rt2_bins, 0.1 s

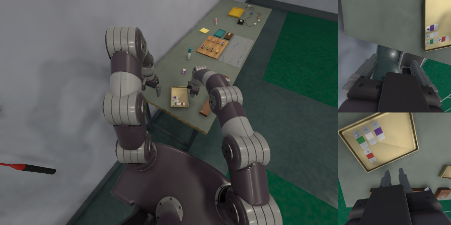R 560 136 63, 17 8 -98, 96 22 18, 25. L 418 362 118, 0 0 -100, 0 -100 0, 94. Camera 3 32 745, 45 23 -86, 45 -89 0

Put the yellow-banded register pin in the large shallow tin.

0 134 111 129 128 130 119 186 128 128 128 128 128 128 0
